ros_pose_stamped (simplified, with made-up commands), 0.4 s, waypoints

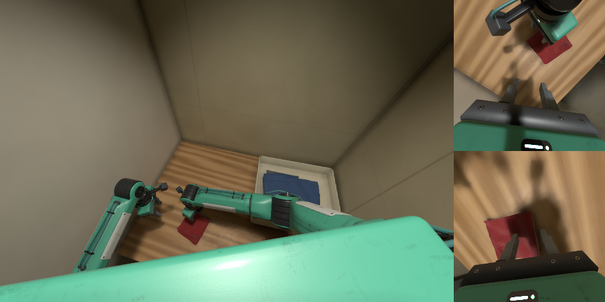R 431 104 35, -3 6 -100, 79 -62 -7, 48. L 433 246 162, 1 -15 -99, -100 -6 0, 45. Base. Head -9 52. Camera 129 -9 906, 61 -9 -79, -15 -99 0
right_pose: {position: {x: 0.4308, y: 0.1040, z: 0.0354}, orientation: {x: -0.899, y: -0.437, z: 0.001, w: 0.036}}
right_gripper: {position: 0.0477}
left_pose: {position: {x: 0.4334, y: 0.2457, z: 0.1619}, orientation: {x: 0.727, y: -0.682, z: 0.057, w: 0.050}}
left_gripper: {position: 0.0451}
base: {forward: 0.0000, left: 0.0000, turn_left: 0.000}
head: {pan: -0.151, tilt: 0.902}

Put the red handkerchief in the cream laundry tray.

right_pose: {position: {x: 0.4344, y: 0.1020, z: 0.0179}, orientation: {x: -0.899, y: -0.437, z: 0.002, w: 0.036}}
right_gripper: {position: 0.0437}
left_pose: {position: {x: 0.4332, y: 0.2458, z: 0.1620}, orientation: {x: 0.727, y: -0.683, z: 0.057, w: 0.050}}
head: {pan: -0.149, tilt: 0.905}
